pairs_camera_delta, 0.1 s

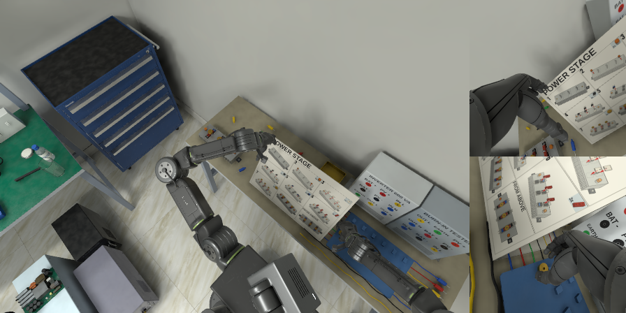R 447 325 1100, 7 48 87, 9 -88 47, 35, tips 12 15 104, 18 63 106, 3 63 105, -10 63 102, -24 65 92. L 124 -24 1023, 7 47 88, -69 66 -30, 81, tips 13 10 103, 18 -89 104, 3 -90 105, -11 -90 102, -24 -88 86. Base. Camera 1211, -7 -47 -88

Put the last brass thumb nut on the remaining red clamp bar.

R: position x=+18 y=-3 z=+6 rotation rx=-0.8 ry=-8.4 rz=-15.3 grip=+1 thumb thumb_x=+0 thumb_y=+0 thumb_z=+0 index index_x=+1 index_y=+0 index_z=-1 middle middle_x=+0 middle_y=+0 middle_z=+0 little little_x=+0 little_y=+0 little_z=+0 | L: position x=+0 y=+0 z=+0 | base forward=+0 left=+0 turn_left=+0.0
